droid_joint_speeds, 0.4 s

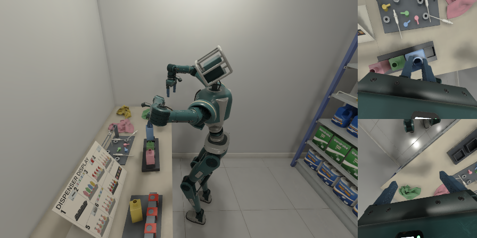R joints 113 34 -86 104 -68 101 -107, 401 -113 358, 0 0 -100, 0 100 0, 110. L joints -49 119 54 133 -96 72 71, 403 242 247, 36 3 -93, 4 -100 -2, 23. Torso joints 441. Base. Camera -160 1105 883, 32 -80 -50, -92 -39 4

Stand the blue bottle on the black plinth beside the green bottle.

[0.00, 0.00, 0.00, 0.00, 0.00, 0.00, 0.00, 0.00, -0.04, 0.08, -0.32, 0.04, -0.30, -0.28, 0.15, 0.86, 0.001, 0.000, 0.000, 0.000]
